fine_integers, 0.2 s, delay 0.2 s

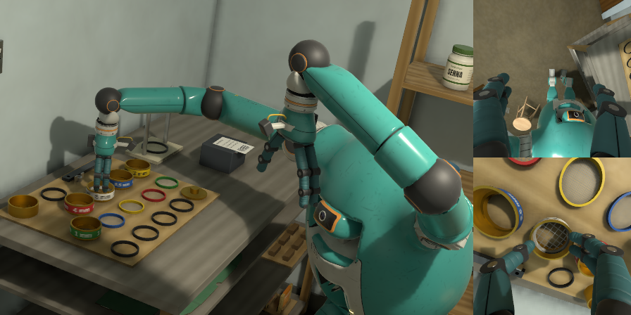R 437 -613 857, -1 -1 -100, 45 89 -1, 53, tips 0 -36 146, 12 34 147, -12 35 146. L 423 121 1205, 0 0 -100, 0 -100 0, 126, tips 0 75 145, 12 -74 147, -12 -74 147. Base. Camera 1266 1095 1774, -55 -74 -39, -83 54 15
43730,-61294,85746,-7270,-30495,122,5329,0,-3592,14559,1151,3425,14676,-1152,3468,14636,42304,12066,120468,31401,8,22,12610,0,7514,14544,1152,-7404,14655,-1151,-7404,14655,0,0,0

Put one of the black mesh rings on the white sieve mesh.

43622,-59533,87427,-9079,-30000,115,5810,0,-3834,14558,1152,3687,14675,-1152,3703,14637,42328,12051,120457,31401,9,22,12610,0,7514,14544,1152,-7404,14655,-1152,-7404,14655,3,11,-2
